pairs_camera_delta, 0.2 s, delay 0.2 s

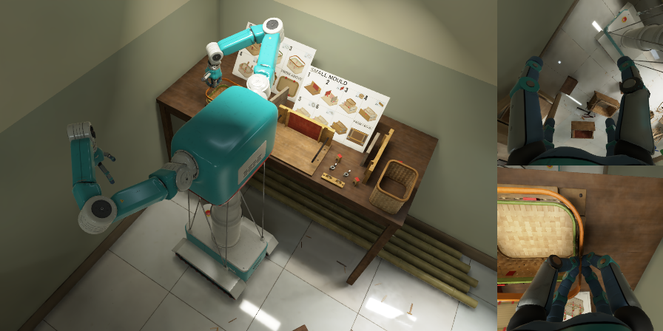R -182 -413 1937, -11 54 84, -25 -83 50, 0, tips 0 -6 121, 8 0 121, 0 7 121, -7 0 121. L -558 22 1400, -6 60 80, 58 -63 51, 126, tips 0 73 123, 73 0 123, 0 -73 123, -73 0 123. Base. Camera 1461, 6 -60 -80

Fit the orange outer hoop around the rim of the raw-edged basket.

R: position x=-1 y=+11 z=+15 rotation rx=+0.2 ry=-0.2 rz=+0.2 grip=-1 thumb thumb_x=+0 thumb_y=+30 thumb_z=-31 index index_x=-40 index_y=+2 index_z=-51 middle middle_x=+0 middle_y=-41 middle_z=-53 ring ring_x=+40 ring_y=+2 ring_z=-50 | L: position x=+0 y=+0 z=+0 index index_x=+0 index_y=+0 index_z=+0 | base forward=+0 left=+0 turn_left=+0.0
